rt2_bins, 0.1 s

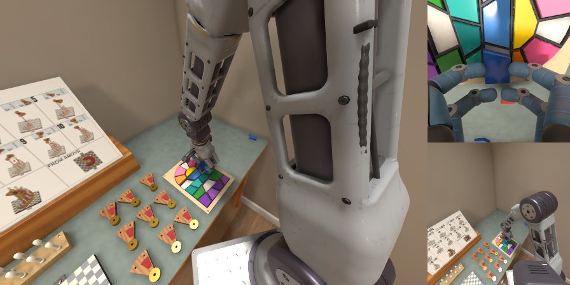R 695 129 828, 8 -10 -99, 78 62 0, 27, tips 19 -23 131, 18 20 132, -18 10 128, -18 -10 127. Base. Head -12 44. Camera 313 173 1322, 70 -15 -70, -21 -98 0

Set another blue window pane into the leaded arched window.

0 128 128 126 128 128 128 229 128 128 128 128 128 128 128 128 128 128 128 128 128 128 128 128 128
